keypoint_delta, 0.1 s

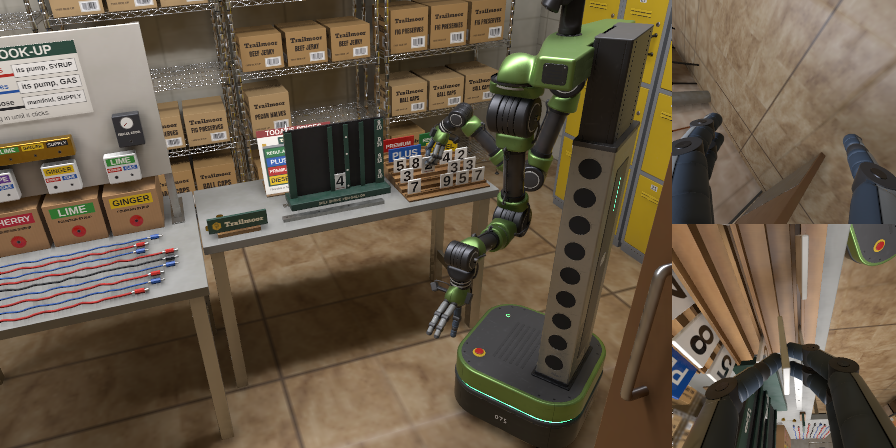R 323 888 2039, -39 92 -8, 27 3 -96, 1, tips 0 -10 145, 12 9 147, -12 8 147. L 252 1067 1221, -38 81 -45, 52 59 62, 126, tips 0 75 145, 12 -74 147, -12 -74 147. Base. Camera 1760, -3 49 87, 100 6 0

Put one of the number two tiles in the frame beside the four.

R484433527506500532501503540t500509496i500494497m500493497 L500500500 B500500500
